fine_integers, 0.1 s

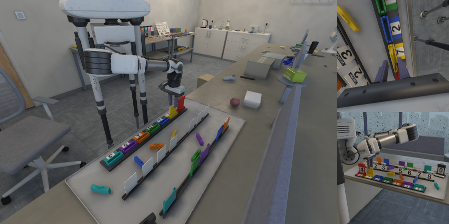R 489 214 102, 0 0 -100, -91 -42 0, 26. Base. Camera 1147 -172 567, -73 39 -56, 46 89 2
48855,21374,10210,26467,-16892,-49,2603,0,0,0

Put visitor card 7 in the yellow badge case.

51002,19507,11894,26456,-16886,-53,2603,-16,6,0
